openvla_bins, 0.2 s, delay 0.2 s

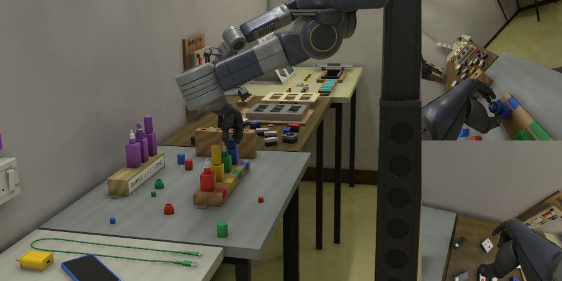R -2 -158 2149, 3 97 26, -69 -16 70, 47, tips 15 4 124, 15 89 125, 6 43 74, -10 40 66, -22 39 60. L 63 3 1811, 2 97 26, -51 23 -83, 35, tips 15 -22 124, 24 -72 125, 6 -72 125, -10 -41 64, -22 -40 58. Base. Camera 576, -4 -96 -26

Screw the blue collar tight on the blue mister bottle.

128 128 128 128 128 128 124 128 128 128 128 128 128 128 128 128 128 128 128 128 128 128 128 128 128 126 64 111 94 128 128 128 128 128 128 128 128 128 128 129 128 128 129 129 128 128 128
